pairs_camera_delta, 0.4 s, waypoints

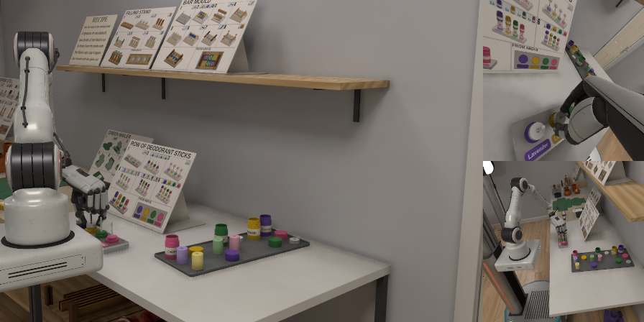R -497 197 1960, 0 98 18, 99 3 -13, 16, tips 21 40 176, 22 92 178, 9 62 102, -14 57 90, -30 56 82. Base. Camera 626, 1 -98 -19

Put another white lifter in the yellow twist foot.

position x=+8 y=-38 z=-8 grip=+5 thumb thumb_x=+0 thumb_y=-3 thumb_z=+0 index index_x=+0 index_y=+4 index_z=+0 middle middle_x=+0 middle_y=+0 middle_z=+0 ring ring_x=+0 ring_y=+0 ring_z=+0 little little_x=+1 little_y=+0 little_z=+1 | base forward=+0 left=+0 turn_left=+0.0
